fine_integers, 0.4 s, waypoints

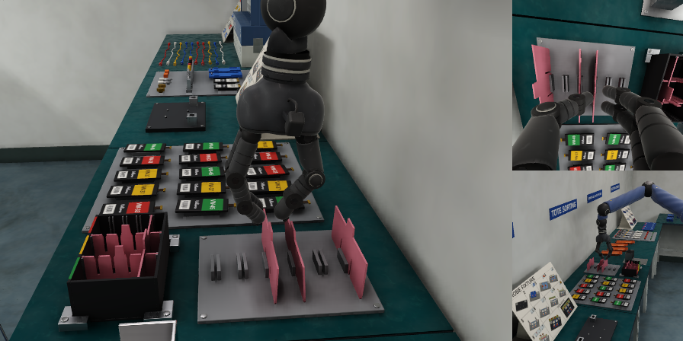R 722 -418 104, -9 2 -100, -98 18 10, 14, tips 0 -19 177, 15 17 178, -15 17 178. Camera 535 -1007 416, 25 89 -39, 96 -27 0
72155,-41847,10410,19763,-23639,-1174,1371,0,-1898,17666,1517,1725,17801,-1517,1723,17801

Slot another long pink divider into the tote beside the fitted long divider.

72464,-41870,7538,19655,-23720,-1205,1350,0,-1876,17659,1517,1737,17797,-1517,1737,17797
